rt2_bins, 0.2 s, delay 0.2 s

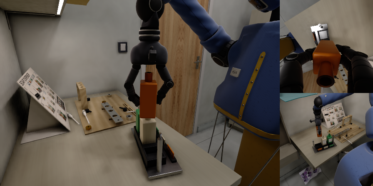R 646 147 232, 1 0 -100, 98 -17 1, 46, tips 0 -34 176, 15 34 178, -15 34 178. Base. Camera 752 593 401, -17 -93 -31, -98 18 0

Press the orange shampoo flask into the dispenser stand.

0 126 133 94 126 128 142 203 128 128 128 128 128 128 128 128 128 128 128 128
